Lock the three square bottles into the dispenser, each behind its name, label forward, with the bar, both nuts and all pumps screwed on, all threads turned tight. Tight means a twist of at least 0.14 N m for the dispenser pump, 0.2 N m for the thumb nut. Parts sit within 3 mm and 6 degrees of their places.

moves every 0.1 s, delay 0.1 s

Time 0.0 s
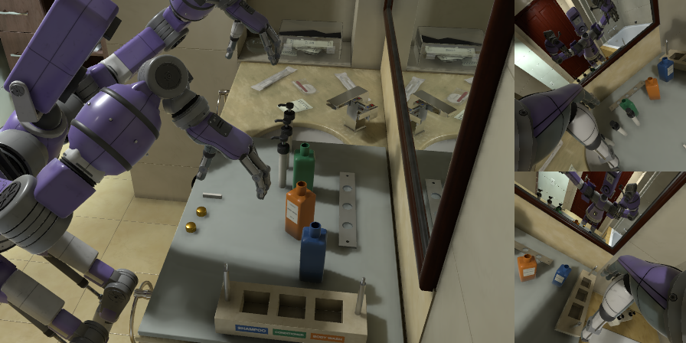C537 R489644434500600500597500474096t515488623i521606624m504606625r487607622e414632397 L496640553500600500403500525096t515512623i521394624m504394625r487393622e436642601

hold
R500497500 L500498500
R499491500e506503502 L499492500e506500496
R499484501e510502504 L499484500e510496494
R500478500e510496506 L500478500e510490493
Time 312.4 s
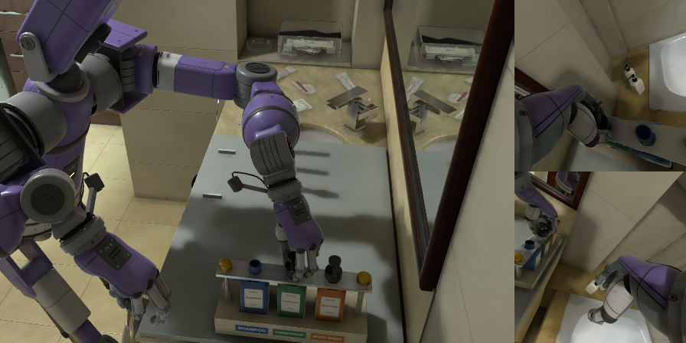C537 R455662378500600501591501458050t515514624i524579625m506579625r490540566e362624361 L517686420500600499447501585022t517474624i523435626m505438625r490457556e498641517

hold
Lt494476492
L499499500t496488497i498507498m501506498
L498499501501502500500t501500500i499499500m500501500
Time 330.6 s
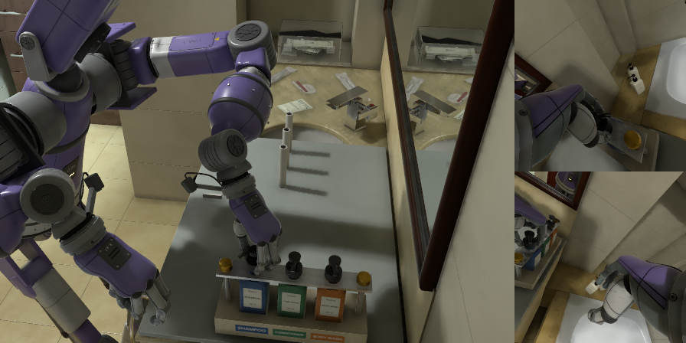C537 R455662378500600501591501458050t515514624i524579625m506579625r490540566e362624361 L499684423500600498433501574026t515476624i524435626m506435625r490457556e497617514

L500471499499501499500t500502500i500498500m500498500e496482503
L499469499t500502500i500496500m500496500r500500501
L501472493497500497500t500508500i500490500m500491500r500502505
L503484488494500494500t500512500i499486500m500486500r500501505
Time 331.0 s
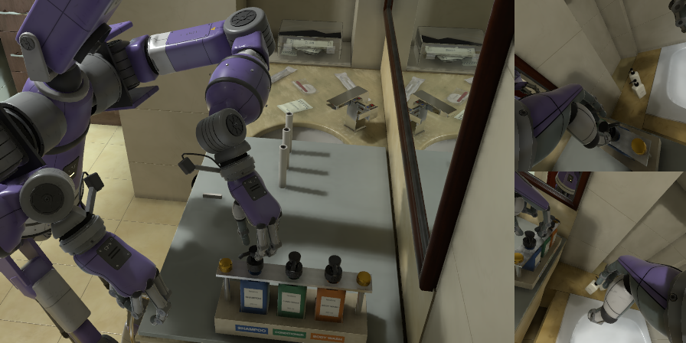C537 R455662378500600501591501458050t515514624i524579625m506579625r490540566e363624361 L499672421502600495433505574034t515479625i524430626m506430625r490457557e495610515

L505492481491500491500t500513500i499486500m500485500r500501505
L506497477489499489500t500508500r500501505
L505502479490499490500r500501505
L504506483492500492500
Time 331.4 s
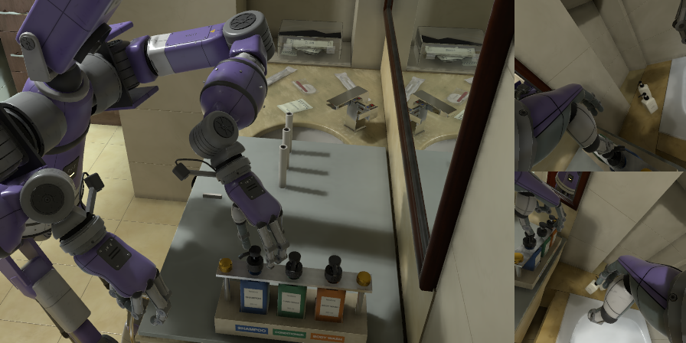C537 R455662378500600501591501458050t515514624i524579625m506579625r490540566e363624361 L502670413516597482435524572060t515491625i523416626m506416625r490459564e495613511

L503511490495500495500
L500514498e501508496
L494510506499497499500
L488504512500494500500
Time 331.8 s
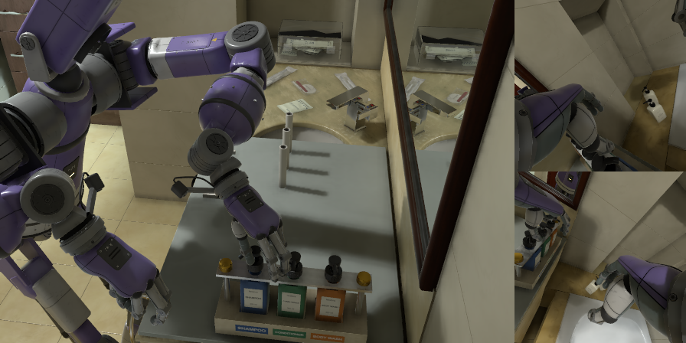C537 R455662378500600501591501458050t515514624i524579625m506579625r490540566e363624361 L501674411521595478435530570060t515491625i523416626m506416625r490459566e496616509

L489501517500493500500r500501500
L494501521500492500500
L501501522500492500500
L507501521501492500500e501496511
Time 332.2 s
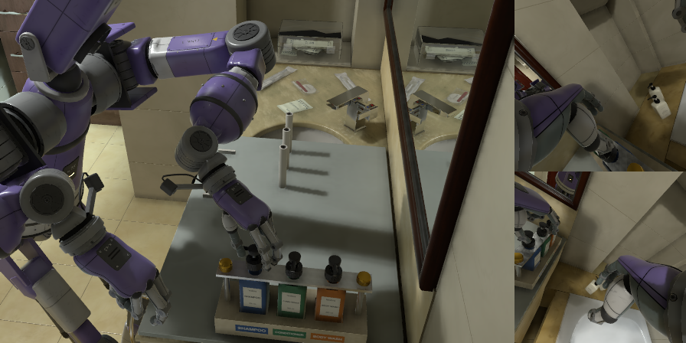C537 R455662378500600501591501458050t515514624i524579625m506579625r490540566e362625361 L499675419523595480427531562058t516489625i523416626m506416625r490460566e496617513

L514500518501493500500t499503500e501496512
L519500513500492500500t498503499i500500499e501499509
L522501507500492500500e501501505
L522501501500492500500t497500500e500502497
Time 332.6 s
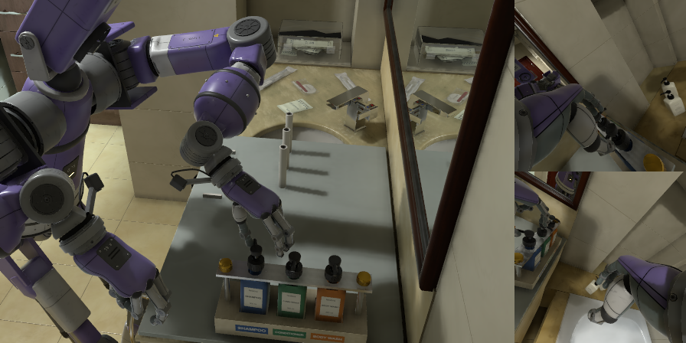C537 R455662378500600501591501458050t515514624i524579625m506579625r490540566e362625361 L506675425525595483421530553062t516493624i523416625m506416625r490460566e497616516

L519500493500493500500t497499500e499501490
L516500487500493500500t497497500
L511500483500492500500t498496500
L504500482500492500500t500495500
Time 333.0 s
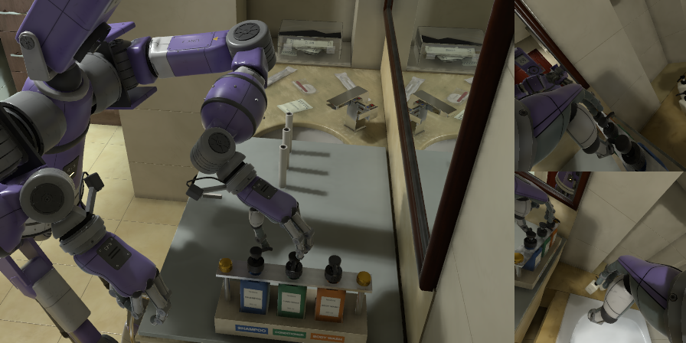C537 R455662378500600501591501458050t515514624i524579625m506579625r490540566e362624361 L513675421526595486415530544063t513494624i523416625m506416625r490460566e496617510

L497500481500493500500t501495500
L491500483500493500500t502495500
L485500488500492500500t503496500
L481501494500492499500t503499501e492498478
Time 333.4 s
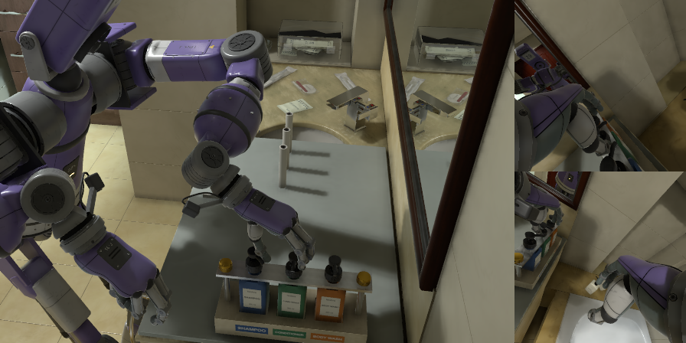C537 R455662378500600501591501458050t515514624i524579625m506579625r490540566e363624361 L510675414527596489411529534057t512488624i523416625m506416625r490460566e493618499

L479501500500492499500t504501501
L480501507500492500500t504503501
L484501514500492500500t503504500
L488501518500493500500t501505500
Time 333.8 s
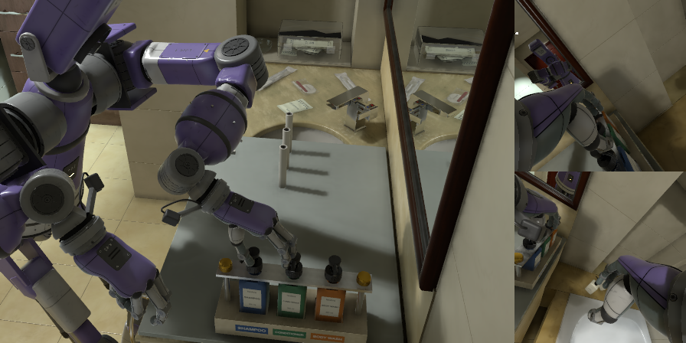C537 R455662378500600501591501458050t515514624i524579625m506579625r490540566e363625361 L502675416529595492408530523056t517487625i523416625m506416625r490460566e492618495

L494501521501493500500t500505500
L500501523501492501500t499505500e503497508
L507501522500492501500t498504499e503497510
L514500518500492500500t497503499
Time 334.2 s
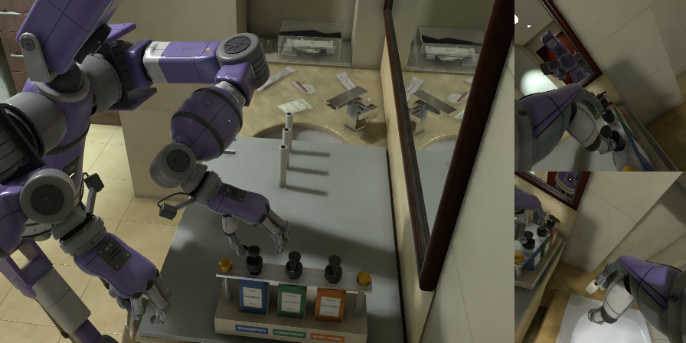C537 R455662378500600501591501458050t515514624i524579625m506579625r490540566e363625361 L502675425529595495405530513061t518492625i523416625m506416625r490460566e493617498

L518500513501492500500t496501499
L520500507501492500500
L521500499500493500500t496498500
L519500493500493500500t497496500
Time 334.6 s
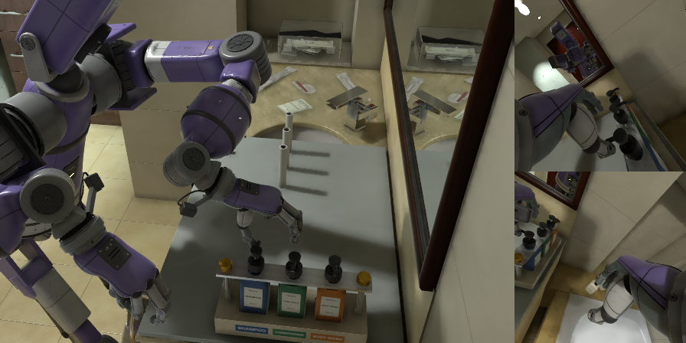C537 R455662378500600501591501458050t515514624i524579625m506579625r490540566e363625361 L510675429529596499404529502065t515495624i523416625m506416625r490460566e494618500

L514500488500493500500t498495501
L509500483500492499500t500494501
L502500481500492499500e489501475
L496499482500493500500t503495500
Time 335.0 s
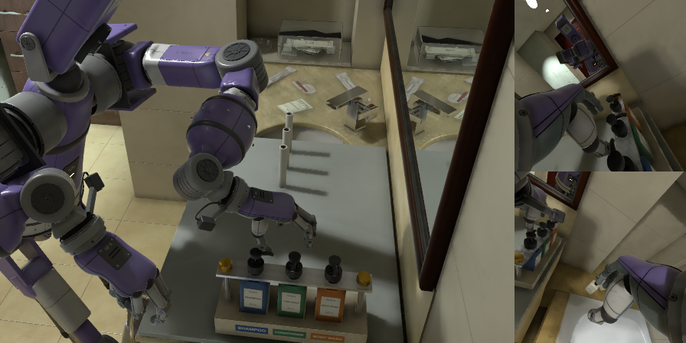C537 R455662378500600501591501458050t515514624i524579625m506579625r490540566e363625361 L514676423530596503405530491060t511491624i523416625m506416625r490460566e491620491

L496491488t504497500
L496486496t504499500
L492487502499500504500t502502500
L486493504498500510500
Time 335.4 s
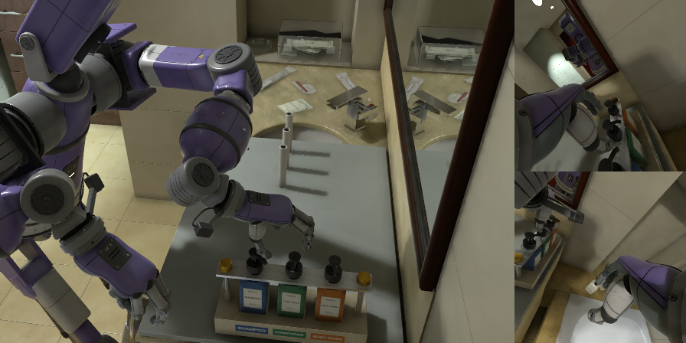C537 R455662378500600501591501458050t515514624i524579625m506579625r490540566e363624361 L511671420527596503405527488057t515488624i523416625m506416625r490460566e489618488

L479500505498500514500t500503500
L476505506498500516500
L479505505498500514500
L484504504499500511500e503503505
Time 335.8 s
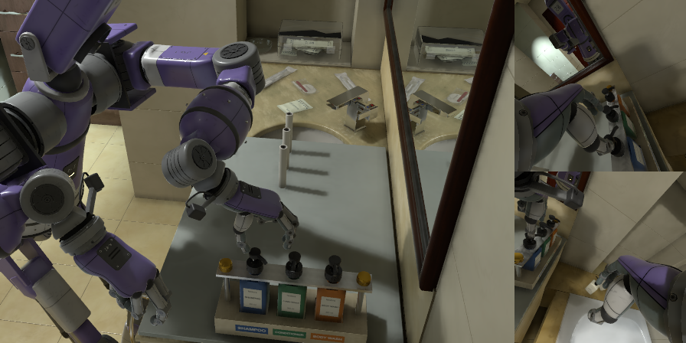C537 R455662378500600501591501458050t515514624i524579625m506579625r490540566e362624361 L502672422507600500401507487060t515491624i523416625m506416625r490460566e491620492

L490502502500500507500e501499503
L496501501
hold
hold
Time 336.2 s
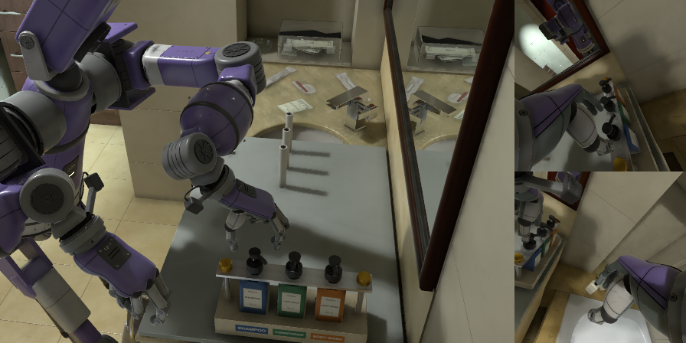C537 R455662378500600501591501458050t515514624i524579625m506579625r490540566e362624361 L499673423501600500401501487060t515491624i523416625m506416625r490460566e491620493

hold
L500507500t500497500i500503500m501503500
L500515500t500495500i500505500m501505500
L500523500500500501500t500495500i500506500
L499526500t500495500i500505500m500505500
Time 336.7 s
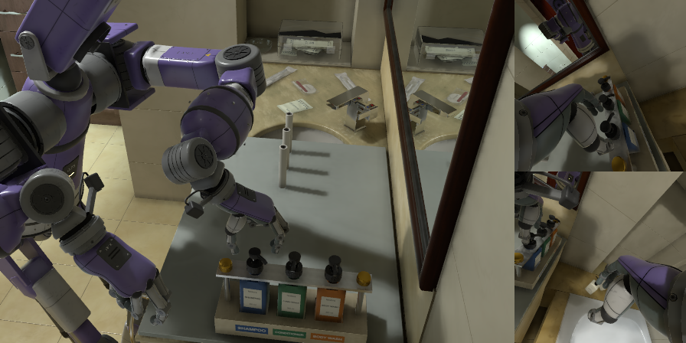C537 R455662378500600501591501458050t515514624i524579625m506579625r490540566e362624361 L499677423501600500401501487053t515488624i523420625m507419625r490460566e492623493

L499523500t500496500i500505500m500505500
L499516500t500496500i500505500m500505500
L500508500t500496500i500504500m500505500
Lt500496500i500504500m500505500
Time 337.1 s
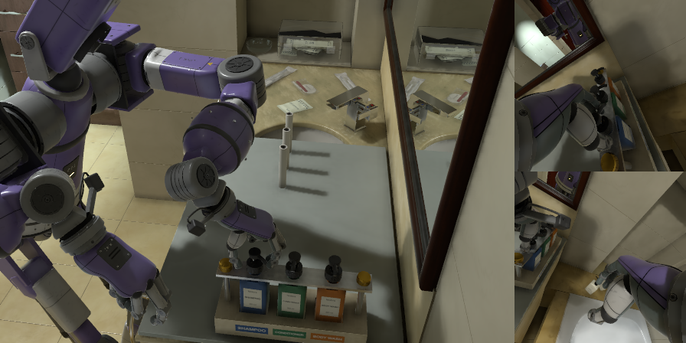C537 R455662378500600501591501458050t515514624i524579625m506579625r490540566e362624361 L498686423500600500401500487043t515483624i523426625m507425625r490460566e492627492

Lt500496500i500504500m500505500
Lt500496500i500504500m500505500
Lt500496500i500504500m500505500
Lt500496500i500504500m500505500
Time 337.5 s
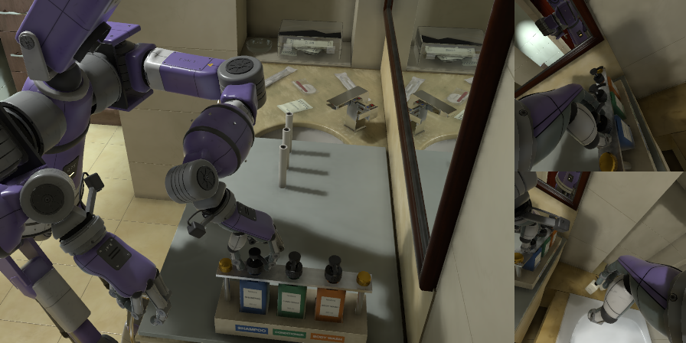C537 R455662378500600501591501458050t515514624i524579625m506579625r490540566e362624361 L498686423500600500401500487032t515478624i523431625m507431625r490460566e492627492

Lt500495500i500504500m500505500
L500500500500502500500t500495500i500504500m500505500
L500500500500508500500t500496499i500501500m500502499
L500500501500514500500t501485496i499505498m499506497r500499498e505495512
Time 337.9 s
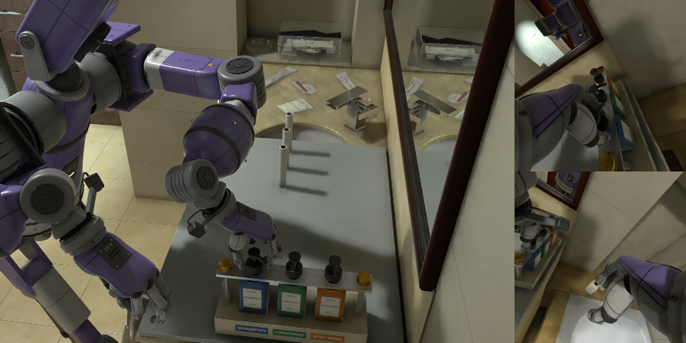C537 R455662378500600501591501458050t515514624i524579625m506579625r490540566e362624361 L498686423500600500401500490027t515476625i524434625m507435626r490460566e492627493

L500501501500517500500t501476492i499510497m499511495r500500497
L500500500500518500500t501473491i498513496m499513494
L500499500500517500500i498514496r500500497
L500500500500517500500i498514496m500513495r500500497
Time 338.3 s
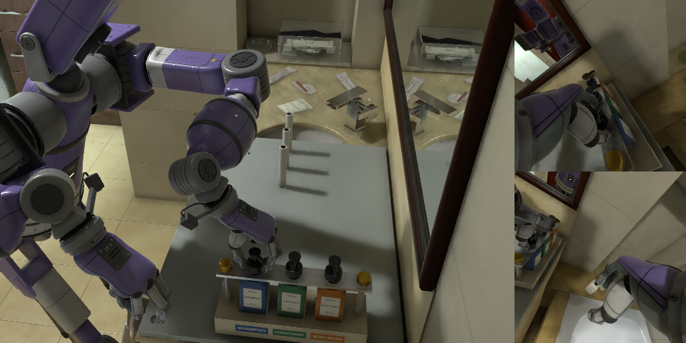C537 R455662378500600501591501458050t515514624i524579625m506579625r490540566e362625361 L498686423500600500401500514024t516473624i523433625m506436625r490460563e495626499

L500500500500518500500t500478493i499512497m500511496
L500500500499517501500t499483495i499510498m500509497r500500497e504497515
L500500500499517501500
L500499500500518500500r500499497
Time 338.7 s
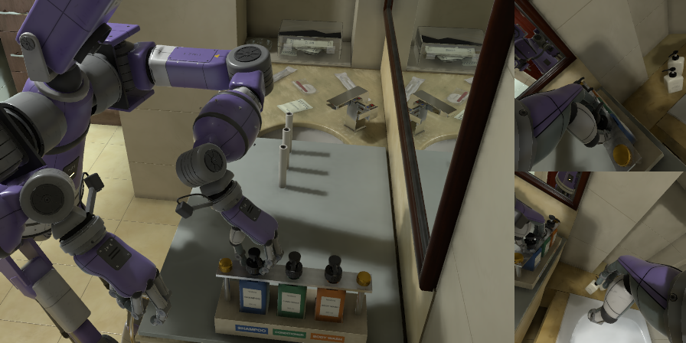C537 R455662378500600501591501458050t515514624i524579625m506579625r490540566e362624361 L498686423500600500408500539024t516474624i524434625m506436625r490460559e496625506

L500500500500517500500i499510497
L500500500500517500500
L500500500500517500500t499480494i499511497m500510496r500499499
L500499500499517500500t499477492i498512496m500511495
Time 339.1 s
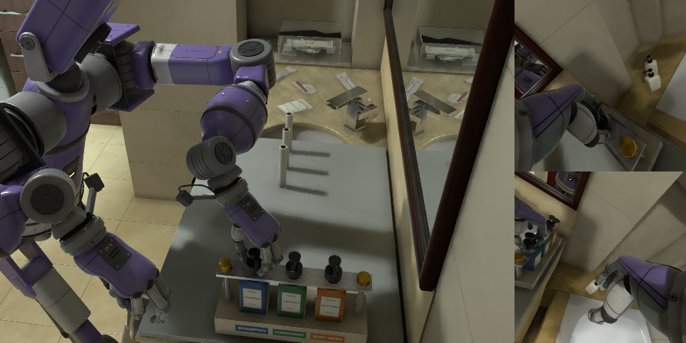C537 R455662378500600501591501458050t515514624i524579625m506579625r490540566e362624361 L499686423500600500421500561024t517473624i524434625m506436625r490459557e498626512

L499499500499517501500t498474492i498514496m500512495r500499499e502499514
L499499500500517501500t497475491r500499499
L500499500500517500500
L500500500500515500500t496475491i498514495
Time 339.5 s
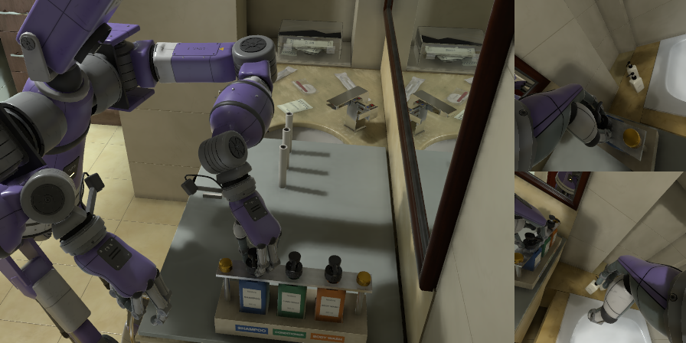C537 R455662378500600501591501458050t515514624i524579625m506579625r490540566e363625361 L499686423500600500438500578023t519473624i524434625m506436625r490457556e498626517

L500499500500509500500
L499499500500504500500t494476491
hold
hold
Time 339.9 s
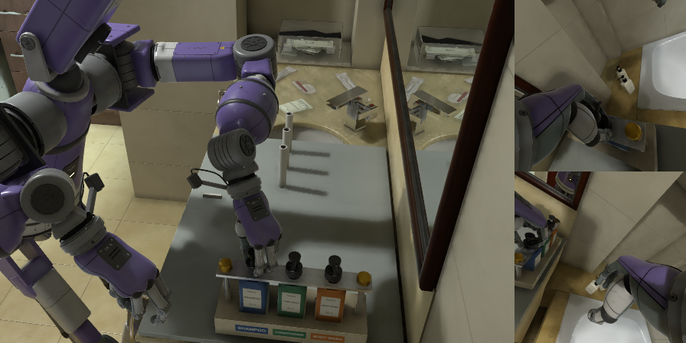C537 R455662378500600501591501458050t515514624i524579625m506579625r490540566e363625361 L499686423500600500447500585023t520473624i523433625m505437625r490457556e498626518

Lt496487497i499507498m500506498
Lt500500501i500500501m500501500
Lt500501500i500499500m500499500
Lt500501500i500499500m500498500
Lt499502499i500498499m500498499
Lt499502500i500498500m500497500
Lt498508500i500492500m501489500r500501504
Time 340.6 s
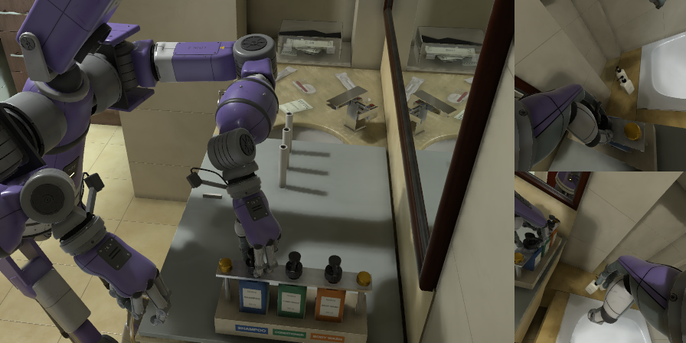C537 R455662378500600501591501458050t515514624i524579625m506579625r490540566e363625361 L498686423500600500447500585029t520476624i523430625m505433625r490457556e498626518

Lt497512500i500487500m501482499r500502506
Lt497516500i500483500m501481500r500503507
Lt497514500i500486500m500486500r500501506
Li500493500r500500504
